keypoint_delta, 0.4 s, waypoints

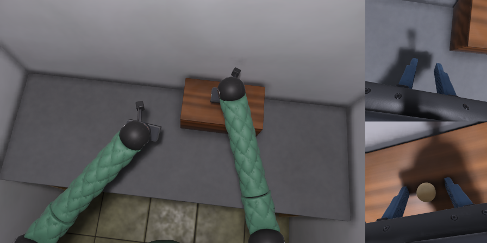R 164 1146 445, 2 98 21, 99 0 -12, 70. L -116 1109 331, 10 91 41, 97 0 -24, 34. Camera 1288, 1 95 30, 100 -1 0

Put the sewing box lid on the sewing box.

R502466490496500500505500499 L500500500
